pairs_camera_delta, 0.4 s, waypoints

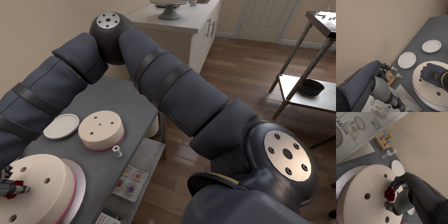R -385 189 382, 4 50 86, -99 -11 11, 33, tips 15 20 124, 23 71 125, 7 66 125, -10 41 63, -22 39 57. L -462 116 174, 0 71 71, 77 45 -45, 72, tips 15 12 123, 15 -105 124, 6 -43 74, -10 -40 66, -22 -39 60. Base. Head -50 45. Camera 511, 0 -71 -71

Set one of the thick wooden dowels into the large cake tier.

R: position x=+0 y=-4 z=-4 grip=+21 thumb thumb_x=+0 thumb_y=-8 thumb_z=+0 index index_x=+0 index_y=+11 index_z=+0 middle middle_x=+0 middle_y=+15 middle_z=+0 ring ring_x=+0 ring_y=+0 ring_z=+2 little little_x=+1 little_y=+0 little_z=+2 | L: position x=+0 y=+0 z=+0 rotation rx=-0.1 ry=+0.1 rz=-0.1 grip=+1 thumb thumb_x=+0 thumb_y=+0 thumb_z=+0 index index_x=+0 index_y=+0 index_z=+1 middle middle_x=+0 middle_y=+0 middle_z=+0 ring ring_x=+0 ring_y=+0 ring_z=+0 little little_x=+0 little_y=+0 little_z=+0 | base forward=+0 left=+0 turn_left=+0.0 | head pan=+0.1 tilt=-0.1
